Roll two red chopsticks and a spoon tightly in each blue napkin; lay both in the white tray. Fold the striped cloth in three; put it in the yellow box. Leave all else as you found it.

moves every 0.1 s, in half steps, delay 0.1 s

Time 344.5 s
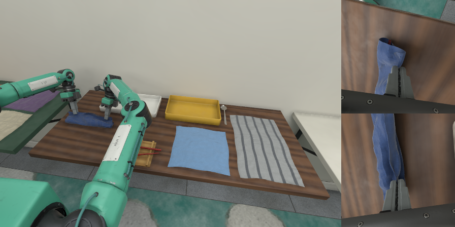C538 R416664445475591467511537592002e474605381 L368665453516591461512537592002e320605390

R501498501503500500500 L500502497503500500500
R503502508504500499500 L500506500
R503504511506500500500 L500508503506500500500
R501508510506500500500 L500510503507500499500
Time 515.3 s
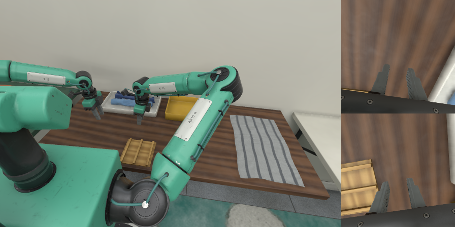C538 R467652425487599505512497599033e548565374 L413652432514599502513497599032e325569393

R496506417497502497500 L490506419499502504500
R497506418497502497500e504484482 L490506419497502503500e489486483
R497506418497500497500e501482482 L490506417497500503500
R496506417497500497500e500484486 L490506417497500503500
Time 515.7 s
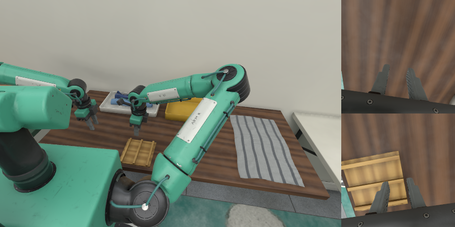C538 R466653407489599504513498599033e550562369 L411654415512599500514498599032e321566389

R496508417497500497500e499484487 L490508419499500504500
R496510417497500497500 L490510419499500504500
R496510422497500497500 L493508425
R497504452 L496504453499500501500
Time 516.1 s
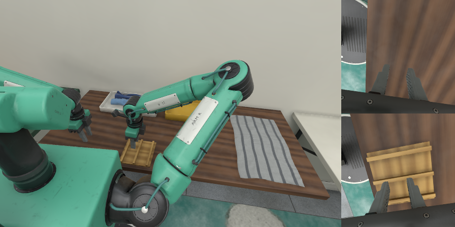C538 R466656388491600502513499599033e550558365 L409656396509600500513499599032e320562385

L499502484
hold
R500500500
L500498497
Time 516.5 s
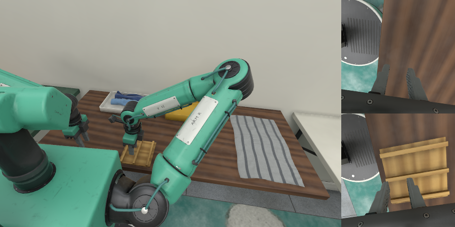C538 R465656382491600501513500599033e550557365 L409657391509600499513500599032e321561385

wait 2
L501498499
hold
L500498497
hold
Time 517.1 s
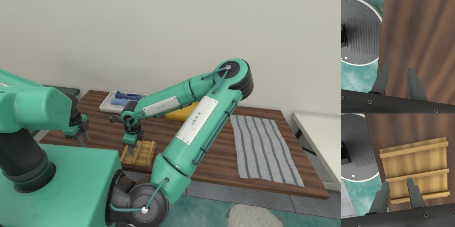C538 R465656382491600501513500599033e550557365 L409656390509600499513500599032e321561385

hold
B500499500
B500494500
B499488500
B498482500
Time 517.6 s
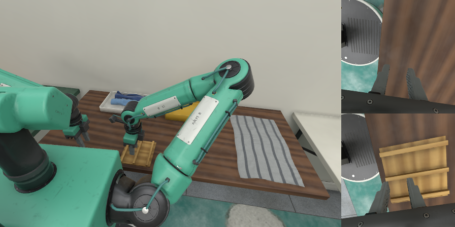C538 R466656382492600501513500599033e551557365 L410656390509600499513500599032e322561385

B498476500
B498470500
B497464500
B497459500
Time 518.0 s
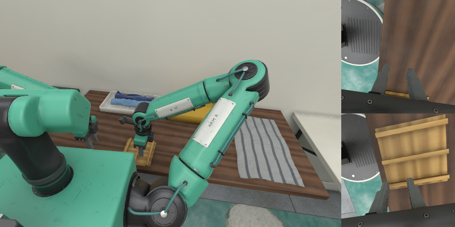C538 R478656380492600501513500599033e561557363 L422656388509600499513500599032e332561383

B497454500
B496450500
B495446500
B495442500
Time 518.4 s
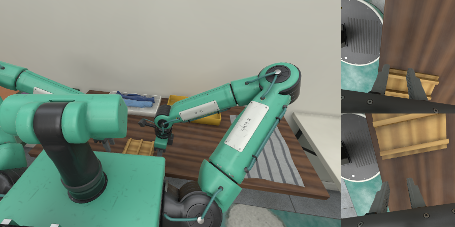C538 R499656377491600501513500599033e581557361 L443656385509600499513500599032e352561380

B495438500
B495435499
B495433499
B495431500
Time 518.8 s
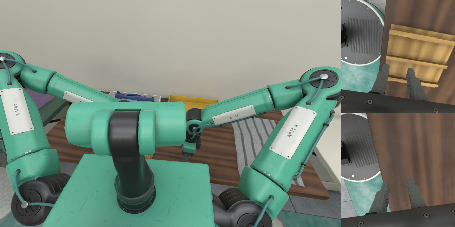C538 R527656373491600501514500599033e608557356 L471656381509600499514500599032e379561376

B494429500
B494429500
B494428500
B495429500
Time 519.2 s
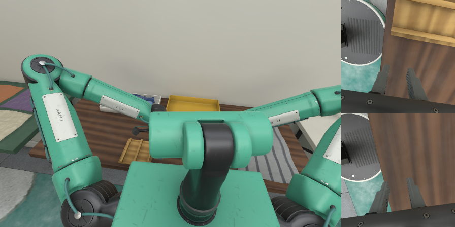C538 R559656368491600501513500599033e639557351 L502656376509600499514500599032e410561371

B495431500
B495432500
B495433500
B495435500
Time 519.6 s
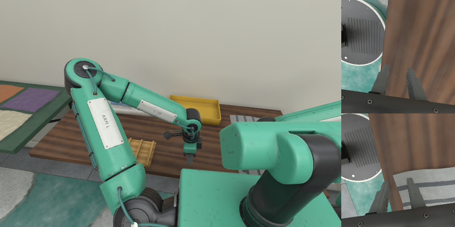C538 R589656364491600501513500599033e670557347 L533656372509600499514500599032e441561367

B495439499
B495442499
B495446500
B496450500
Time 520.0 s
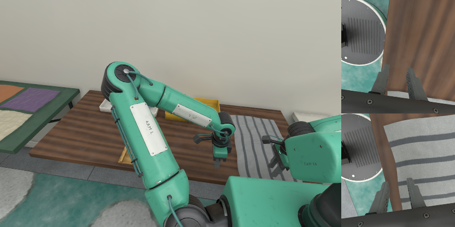C538 R617656360491600501514500599033e698557343 L560656368509600499514500599032e469561363

B497455500
B497460500
B497464500
B497470500
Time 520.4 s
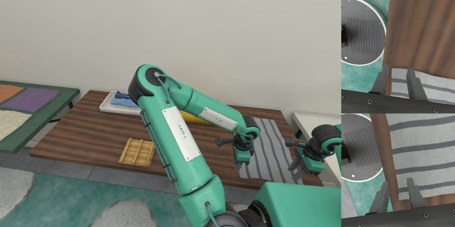C538 R636656357491600501514500599033e718557340 L579656365509600499514500599032e489561360

B498476500
B499482500
B499489500
B500495500
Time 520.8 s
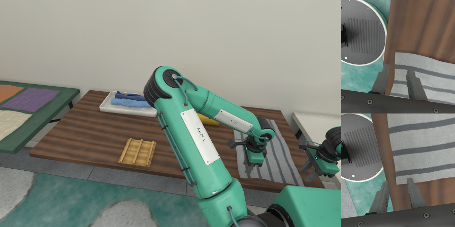C538 R646656355491600501514500599033e729557338 L589656363508600499514500599032e500561358

hold
hold
hold
hold
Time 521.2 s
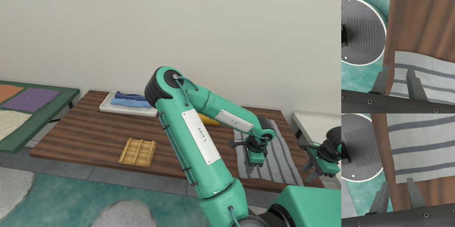C538 R646656355491600501514500599033e730557338 L590656364509600499514500599032e501561358

R501516496500502500496 L501516496500498500496
R501532496500504500500 L501534496500496500500
R503538497500504500500 L503540497500494500500
R503538497500504500500e500528525 L503540497
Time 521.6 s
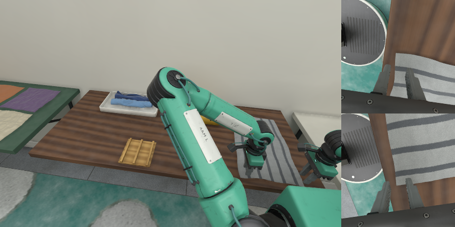C538 R646661355491600501515500599029e729558340 L590661363509600499512500599028e503563360

R503538494501504501500e508546528 L503540494500496500500
R503536494e513552527 L503536494500494500500
R501528496500502500500e511544523 L501528496
R500518497e507532516 L500518497
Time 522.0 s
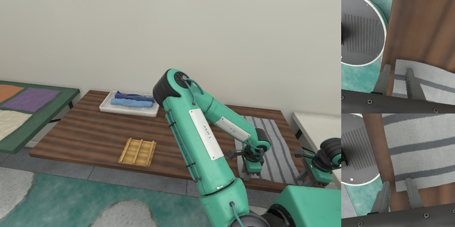C538 R647670354491600501518500598029e731566345 L591670363509600499508500600028e507566364

R499510499e504520510 L499510499
R499506499 L499506499
hold
hold
